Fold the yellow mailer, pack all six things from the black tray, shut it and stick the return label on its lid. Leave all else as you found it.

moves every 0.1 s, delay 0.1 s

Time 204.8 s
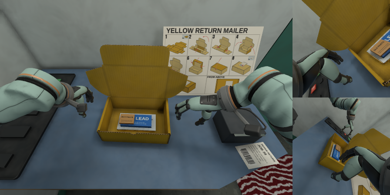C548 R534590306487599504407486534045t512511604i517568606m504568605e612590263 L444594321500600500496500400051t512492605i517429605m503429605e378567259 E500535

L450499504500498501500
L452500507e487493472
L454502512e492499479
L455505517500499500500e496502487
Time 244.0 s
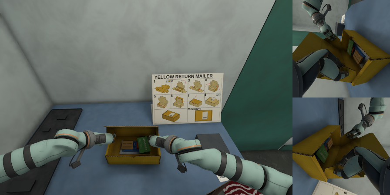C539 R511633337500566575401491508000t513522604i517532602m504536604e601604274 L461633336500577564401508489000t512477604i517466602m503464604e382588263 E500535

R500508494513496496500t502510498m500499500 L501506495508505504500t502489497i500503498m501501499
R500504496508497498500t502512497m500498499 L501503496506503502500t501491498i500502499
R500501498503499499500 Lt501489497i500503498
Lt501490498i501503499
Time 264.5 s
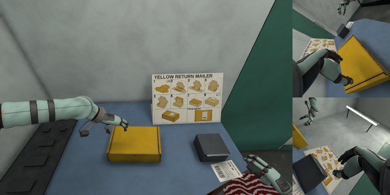C539 R601635308469546583468412536028t512519604i518559605m503560606e589623203 L467625345501599514402503483059t513496605i517425605m503424606e394558290 E500535

R513529480507510510500e463515509 L494497502500509502500
R513529480507510510500 L498498501500505501500
R512529480507510510500
R511530485507509509500e485508517
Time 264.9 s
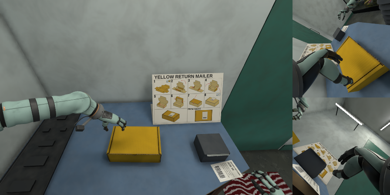C539 R607647300476532592487405529028t512519604i518559605m503560606e577628206 L465625346500599514400501491059t513496605i517425605m503424606e394559290 E500535

R508532493505507507500e486510528
R501535506502504504500e494508536
R496535515e503504537
R497521511e505502524
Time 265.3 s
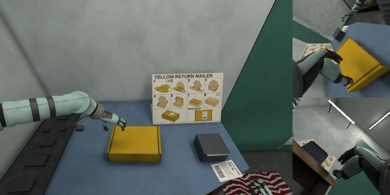C539 R608662302480525595495403525028t512519604i518559605m503560606e575631221 L465625346500599514400501491059t513496605i517425605m503424606e395559290 E500535

R499507503
hold
hold
L499498499
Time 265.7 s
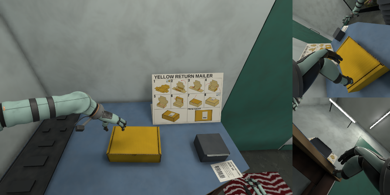C539 R608664303480526594495403526028t512519604i518559605m503560606e575631222 L465625345500599514400501491059t513496605i517425605m503424606e394559290 E500535

hold
R499499501
hold
hold
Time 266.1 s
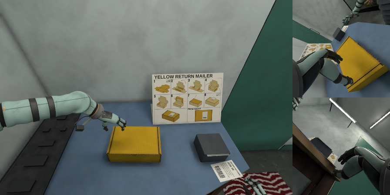C539 R608664303480526594495403526028t512519604i518559605m503560606e575631222 L465625346500599514400501491059t513496605i517425605m503424606e394559290 E500535

hold
R498498504t500505500i500495500m500494499
R496498509
R496499510i500495500m500494500
R497499509t500504500i500497500
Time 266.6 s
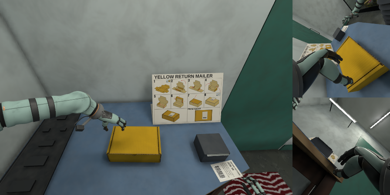C539 R607664306480526594495403526020t513523604i518555605m503555605e574632224 L465625346500599514400501491059t513496605i517425605m503424606e394559290 E500535

R498498508t501509498i500493498m501497499
R498498506t500501500i500499500m500499500
R498499505t501506499i500495499m500497499
R498499505t501515495i500490497m500494498
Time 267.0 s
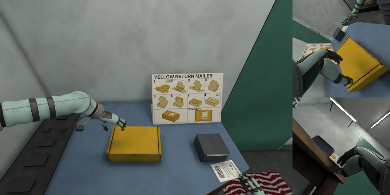C539 R606664310480526594495403526011t513528604i518551605m503552605e574632227 L465625346500599514400501491059t513496605i517425605m503424606e394559290 E500535

Rt500498501i500502501m500501501
Ri500505501m500503501
Rt499490503i500507502
Rt499495501
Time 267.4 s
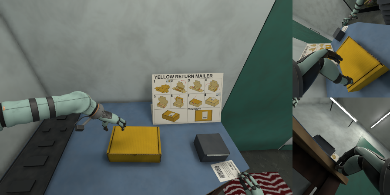C539 R605664311480526594495403526010t513529604i518551605m503552605e574632227 L465625346500599514400501491059t513496605i517425605m503424606e394559290 E500535

Rt500503500i500498500m500497500
Rt500507500i500494500m500495500
Rm500495500
Rt500506500i500494500m500495500
